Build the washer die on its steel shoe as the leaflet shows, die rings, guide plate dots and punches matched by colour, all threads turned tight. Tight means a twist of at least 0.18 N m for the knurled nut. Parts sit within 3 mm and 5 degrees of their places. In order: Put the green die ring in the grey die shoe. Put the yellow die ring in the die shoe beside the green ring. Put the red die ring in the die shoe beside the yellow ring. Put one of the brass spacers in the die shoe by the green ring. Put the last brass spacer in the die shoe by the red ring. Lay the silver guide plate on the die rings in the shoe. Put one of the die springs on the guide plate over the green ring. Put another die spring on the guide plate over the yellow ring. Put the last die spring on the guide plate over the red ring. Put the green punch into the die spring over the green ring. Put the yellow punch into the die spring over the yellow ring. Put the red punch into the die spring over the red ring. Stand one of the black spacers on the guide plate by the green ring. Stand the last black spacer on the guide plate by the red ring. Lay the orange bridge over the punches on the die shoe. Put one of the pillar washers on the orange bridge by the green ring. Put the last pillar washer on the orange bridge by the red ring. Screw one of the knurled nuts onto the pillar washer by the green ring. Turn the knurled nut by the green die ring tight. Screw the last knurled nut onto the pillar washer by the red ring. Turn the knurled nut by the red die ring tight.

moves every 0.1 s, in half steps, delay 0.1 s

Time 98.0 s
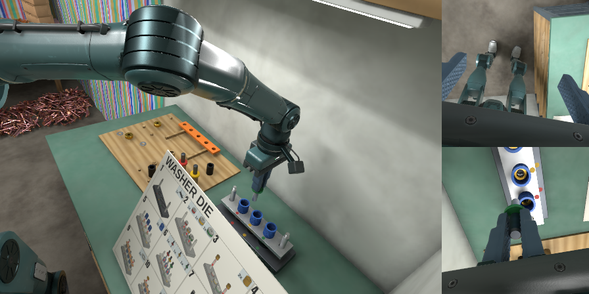C538 R540623363500600500425500434013e487530326 L330554423500600500594501533110e277512371

R542510424
R531514443
R517508469
hold
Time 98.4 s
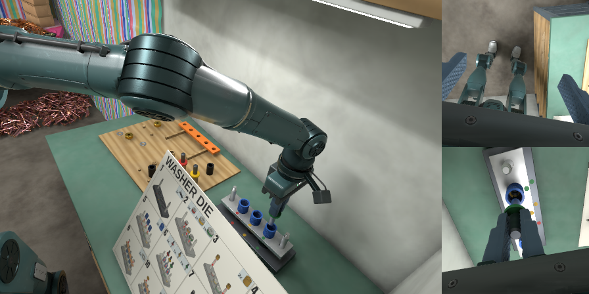C538 R549626349500600500425500434013e487536322 L330554423500600500594501533110e277512371

hold
hold
R501518502
R501534502
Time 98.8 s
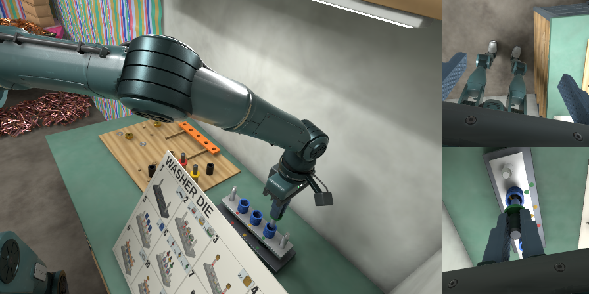C538 R549626348500600500425500434013e487537322 L330554423500600500594501533110e277512371

R501536504
R501528502
R500522500
R500520500
